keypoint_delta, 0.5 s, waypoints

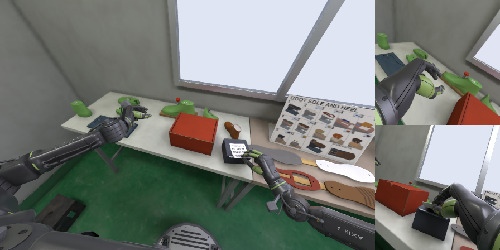R 257 501 298, -47 54 70, 3 -78 63, 0, tips 15 43 124, 23 54 125, 6 55 125, -10 40 60, -21 40 54. L -206 400 491, 59 53 61, 66 11 -74, 24, tips 15 -27 124, 24 -66 125, 6 -66 125, -10 -40 66, -21 -40 59. Base. Camera 608, 0 70 71, 100 0 0

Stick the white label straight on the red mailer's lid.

R491421512506497509507488513t501504499i499497499m500497499r499501498l500501498 L553471544495541430519541445t500500500i500500500m500499501r500500500l500500500 B500500500
